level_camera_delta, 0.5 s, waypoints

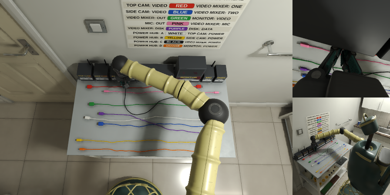R -123 1075 467, 1 100 0, 100 -1 -2, 11. Base. Camera 1119, 0 94 33, 100 0 0

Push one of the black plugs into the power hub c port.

R500500500501500500515 B500500499
